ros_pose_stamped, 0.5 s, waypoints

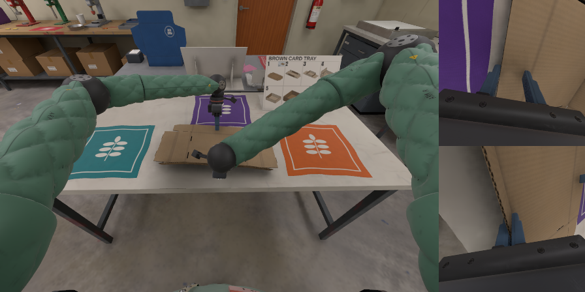R 578 2 34, 53 5 -84, 84 -5 53, 2. L 837 10 27, -35 0 -94, -94 2 35, 41. Base. Head 0 45. Camera 147 0 586, 70 0 -71, 0 -100 0
right_pose: {position: {x: 0.5777, y: 0.0025, z: 0.0344}, orientation: {x: 0.692, y: 0.665, z: 0.219, w: 0.174}}
right_gripper: {position: 0.0024}
left_pose: {position: {x: 0.8373, y: 0.0097, z: 0.0274}, orientation: {x: 0.688, y: -0.703, z: -0.123, w: 0.129}}
left_gripper: {position: 0.0408}
base: {forward: 0.0000, left: 0.0000, turn_left: 0.000}
head: {pan: -0.001, tilt: 0.784}

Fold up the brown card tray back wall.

right_pose: {position: {x: 0.5838, y: 0.0034, z: 0.0281}, orientation: {x: 0.705, y: 0.683, z: 0.149, w: 0.119}}
right_gripper: {position: 0.0002}
left_pose: {position: {x: 0.8276, y: 0.0101, z: 0.0221}, orientation: {x: 0.700, y: -0.712, z: -0.045, w: 0.044}}
left_gripper: {position: 0.0399}
base: {forward: 0.0004, left: 0.0000, turn_left: 0.000}
head: {pan: -0.002, tilt: 0.782}
